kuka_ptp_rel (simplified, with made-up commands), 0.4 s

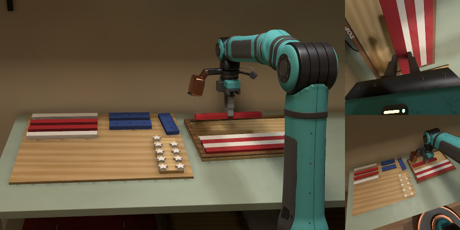R joints -22 10 97 -1 82 -88, 665 241 109, -16 -9 -98, -92 -34 18, 27. Camera -910 201 823, 89 14 -43, 17 -98 5

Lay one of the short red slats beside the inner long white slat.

PTP_REL {A1 7.66, A2 1.43, A3 -0.92, A4 -1.29, A5 1.03, A6 -8.06}
GRIP(21.1)
